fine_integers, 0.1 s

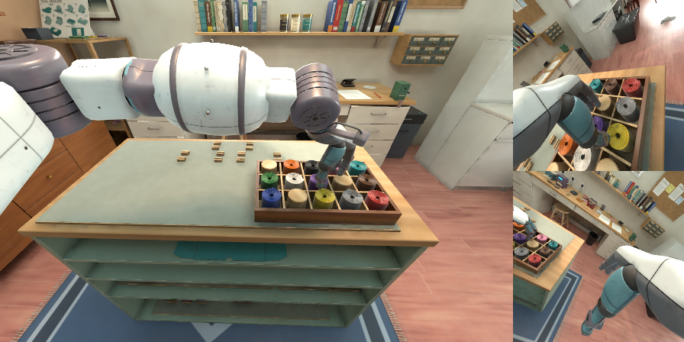R 511 -556 337, 0 0 -100, 100 0 0, 119, tips 21 -14 152, 30 130 154, 6 130 155. L 675 -164 110, 1 0 -100, -71 71 -1, 64, tips 22 -16 154, 29 -100 155, 6 -101 155. Base. Head 4 38. Camera 261 7 432, 79 6 -61, 7 -100 0
51057,-55625,33652,22211,22214,30,11900,2130,-1362,15190,2993,12961,15359,576,13027,15451,67481,-16438,10958,-12003,28905,-63,6390,2162,-1605,15363,2946,-10006,15483,564,-10064,15505,0,0,0,699,6567

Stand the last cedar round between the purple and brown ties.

51127,-55671,33601,22216,22212,0,11900,2125,-1353,15192,2996,12954,15362,572,13023,15453,64941,-11710,10858,-12162,28873,-103,6548,2177,-1507,15364,2942,-10074,15482,568,-10127,15502,7,3,-2,669,6568
